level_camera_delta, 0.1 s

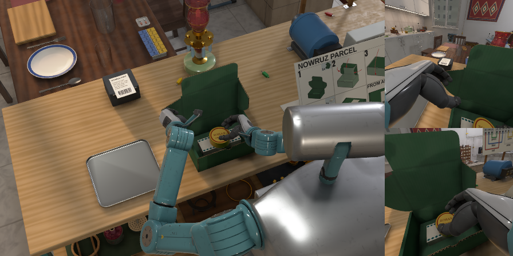R 63 1246 984, -72 67 20, 27 0 96, 40, tips 15 19 124, 21 75 125, 4 74 125. L -79 1158 974, 39 70 60, 83 1 -56, 43, tips 15 -16 125, 21 -75 126, 4 -74 125. Base. Camera 1367, -3 78 63, 100 4 0

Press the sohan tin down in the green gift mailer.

R494523512497488491501t500499501i500500500m500500500 L472481510507488494494t500497500i500503500m500501500 B500500500
